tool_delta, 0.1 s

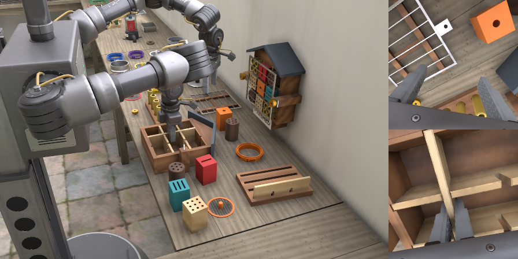R -84 738 1097, 0 100 0, 34 0 -94, 7. L 63 638 1327, 0 100 0, -41 0 -91, 76. Base. Camera 1585, 0 54 84, 100 0 0

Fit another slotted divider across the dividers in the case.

R500501500500500500515 L500500500 B500500500
